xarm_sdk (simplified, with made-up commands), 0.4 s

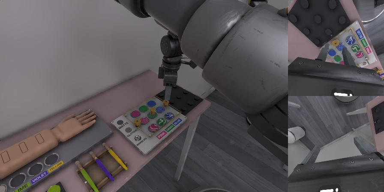R 506 -279 229, 0 0 -100, 0 100 0, 110. L 469 148 87, 0 0 -100, -83 56 0, 43. Base. Camera 20 497 521, 69 -37 -63, -45 -89 2
right.set_servo_cartesian([505.8, -279.2, 229.0, 180.0, -0.1, 180.0])
right.set_gripper_position(850)
left.set_servo_cartesian([469.0, 147.5, 87.4, -179.9, -0.2, -123.7])
left.set_gripper_position(336)
base.move(0.0, 0.0, 0.0)

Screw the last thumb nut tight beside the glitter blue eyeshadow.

right.set_servo_cartesian([505.7, -279.1, 229.1, 180.0, -0.1, 180.0])
left.set_servo_cartesian([463.3, 145.9, 135.0, -180.0, 0.0, -108.4])
base.move(0.2, 0.0, 0.0)
